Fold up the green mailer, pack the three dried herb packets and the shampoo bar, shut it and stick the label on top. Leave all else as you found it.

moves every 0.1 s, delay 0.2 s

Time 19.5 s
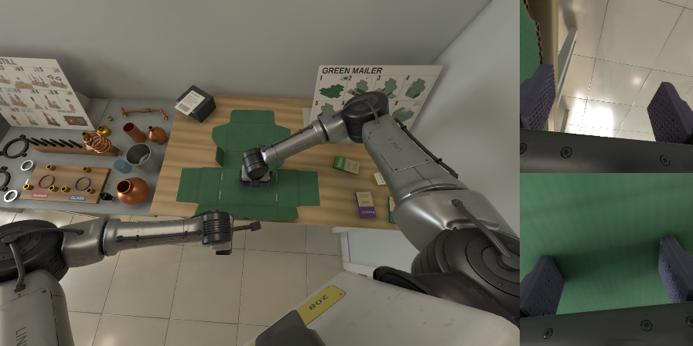C569 R495686309500600500600500497094e568605324 L471672259500600497498497400092e400589244 E469569

hold
L501494512
L501488522
L501489531
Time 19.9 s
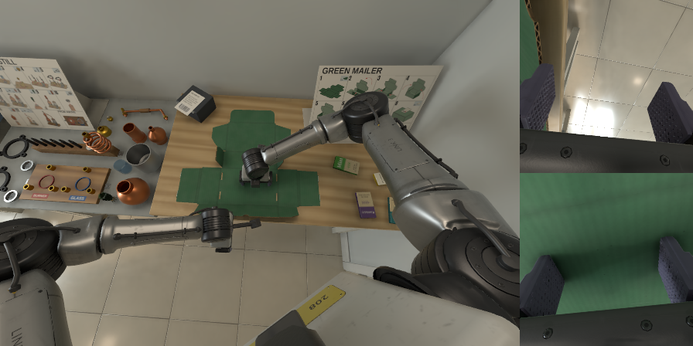C569 R496686309500600500600500497094e568605324 L471671259500600497497497400092e400588245 E469569

L501494534
L501502534
L500509533
L498518528
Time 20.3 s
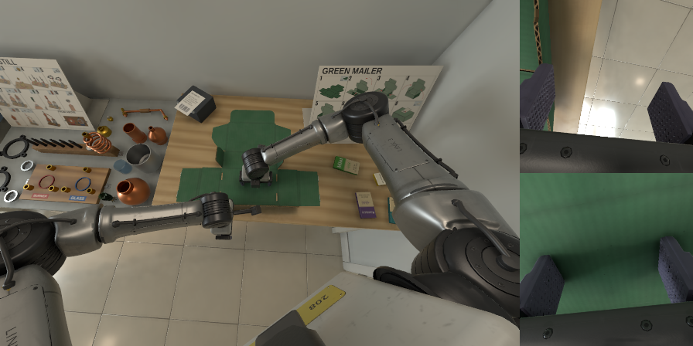C569 R496686309500600500600500497094e568605324 L472667270500600498497498400093e402585247 E469569

L496523525
L495525519e512514506
L494525515e509511504
L494523510
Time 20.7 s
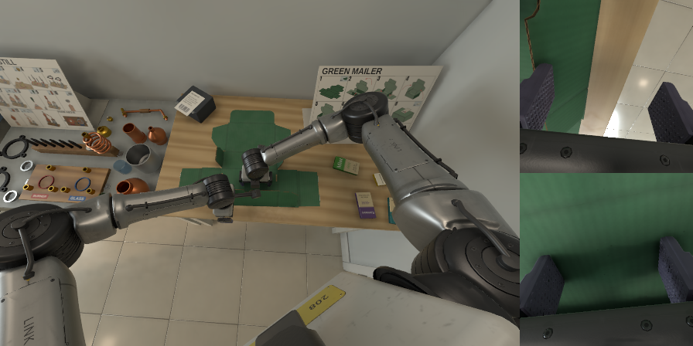C569 R495686309500600500600500497094e568605324 L471672283500600499497499400093e407588250 E469569

L493524507
L493520504
R499500500500500500500 L499499500500500500500
hold
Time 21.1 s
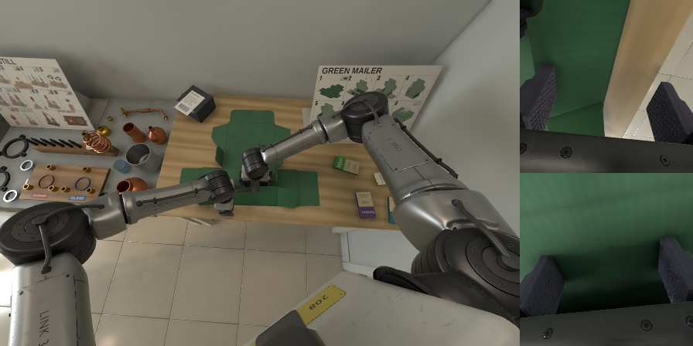C569 R495686309500600500600500496094e568605324 L471678288502600501496501400090e409590252 E469569

L500500500497500500497
hold
hold
R501499500500501500500
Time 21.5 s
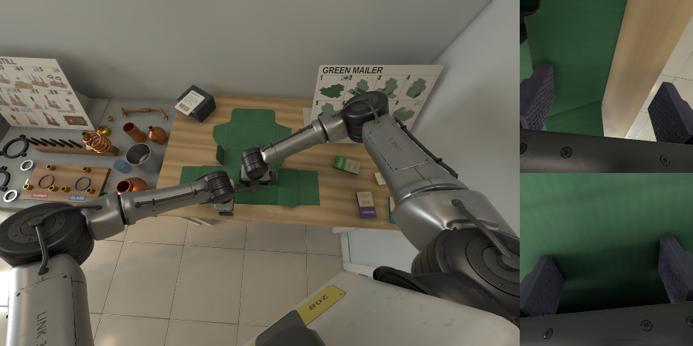C569 R495685310500600500600500496094e568605324 L471676288502600503496503400093e409590251 E469569

R501497501 L500503498
R502497503
R502500505
R502504504 L499504498496500501500
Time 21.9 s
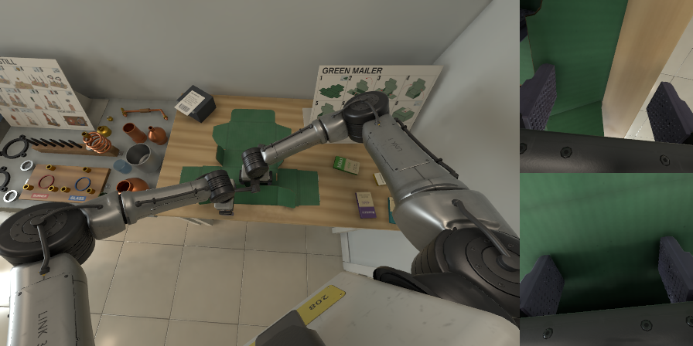C569 R495685310500600500600500495094e568605325 L471677288502600502496502400090e409590251 E469569

R501506502 L498505500494500502500
R500506500 L496508501
R500506499 L494512502
R500507499 L493517504
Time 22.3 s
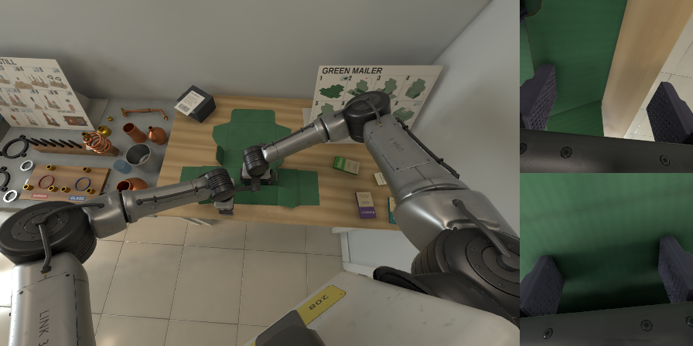C569 R496686311500600500600500495094e569605324 L471677289501600499496499400089e410590252 E469569

L493520505
L493519503
L492512500
L491496493
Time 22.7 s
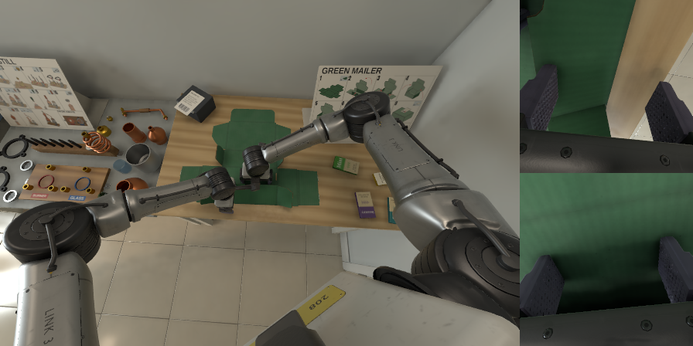C569 R496686312500600500600500495094e569605324 L471679290501600500495500400088e411592252 E469569

L488484487e490484497
L486476477
L487474468
L485479460
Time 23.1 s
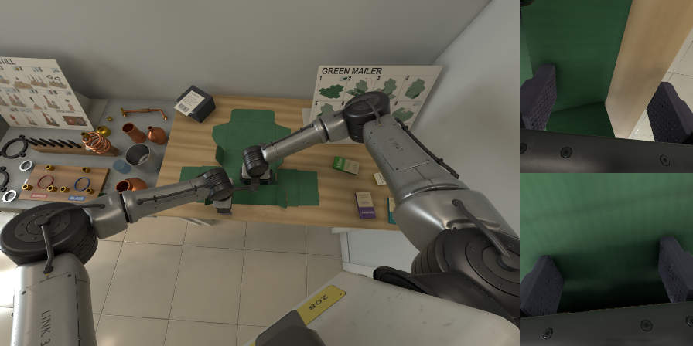C569 R496686311500600500600500495094e569605324 L468676287500600499495499400090e407587250 E469569

R500507499500500500500 L481485458
L476485469
L471483485
L466488513500500500500
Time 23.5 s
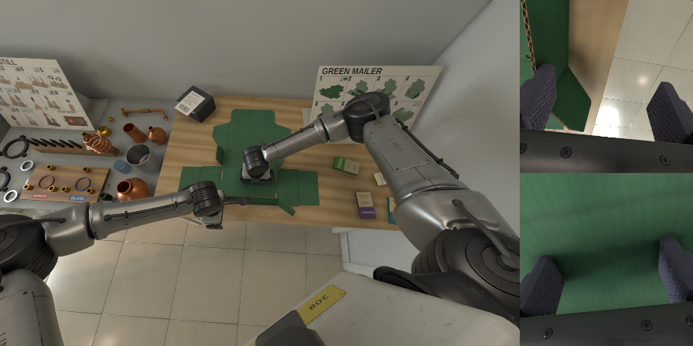C569 R496686311500600500600500495094e569605324 L463668274500600498496498400090e398583244 E469569

L466497534501500500500
L473505538e503498504
L483513531
L492526521
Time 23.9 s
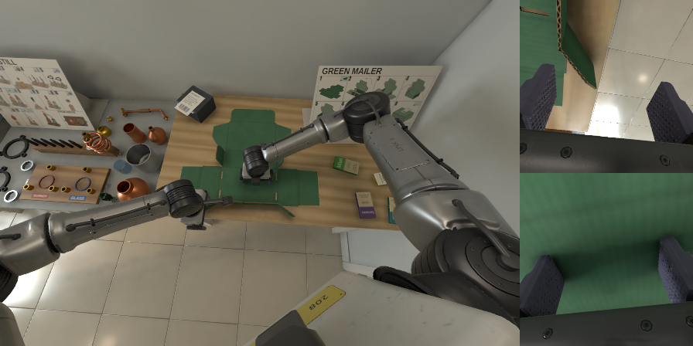C569 R496686311500600500600500495094e569605324 L448664279500600498496498400090e391578238 E469569

L496535514
L496530520
L495519531
L497508534
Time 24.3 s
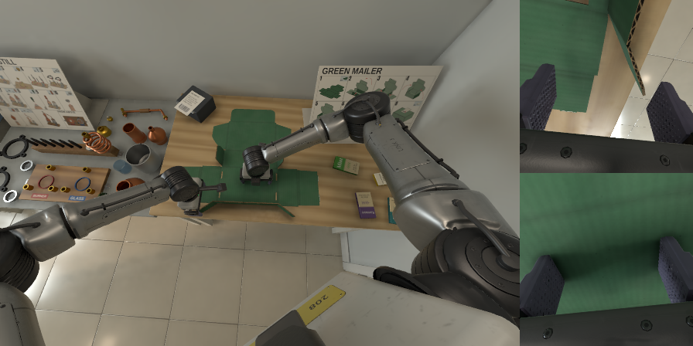C569 R496686311500600500600500495094e569605324 L445675288500600498496498400090e396585242 E469569

L500503529e517504515
L505500525
L511500523
L517500518
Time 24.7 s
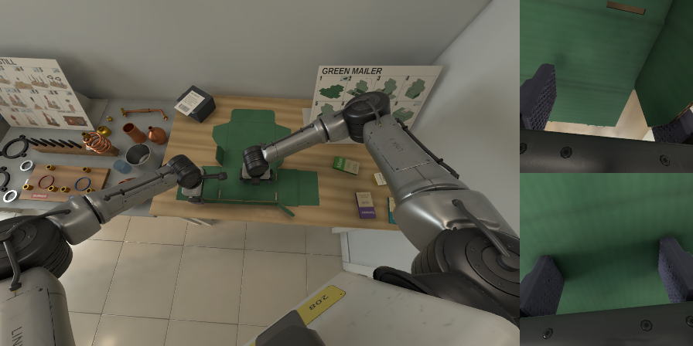C569 R496686311500600500600500495094e569605324 L444678302500600498496498400090e404589248 E469569

L522500513
L523500506
L523500499
L519501492
